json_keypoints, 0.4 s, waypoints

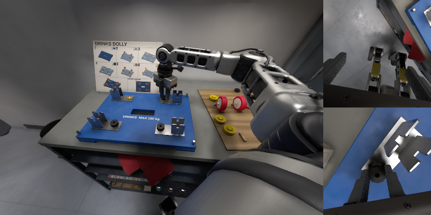R 480 -315 923, 0 0 -100, -98 -18 0, 29. L 359 179 1108, 0 0 -100, 0 -100 0, 110. Base. Head -34 42. Camera 110 -47 1257, 62 -42 -67, -56 -83 0
{"right": {"points": [479.5, -314.5, 1043.3, 503.6, -310.5, 923.3, 455.5, -319.1, 923.3]}, "left": {"points": [359.0, 179.0, 1228.2, 359.0, 114.0, 1108.2, 358.9, 244.0, 1108.1]}, "base": [0.0, 0.0, 0.000], "head": [-0.593, 0.731]}

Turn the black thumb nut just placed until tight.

{"right": {"points": [478.4, -314.0, 1042.2, 504.0, -329.3, 922.2, 452.4, -299.0, 922.2]}, "left": {"points": [358.7, 179.2, 1228.3, 358.7, 114.1, 1108.3, 358.7, 244.1, 1108.3]}}
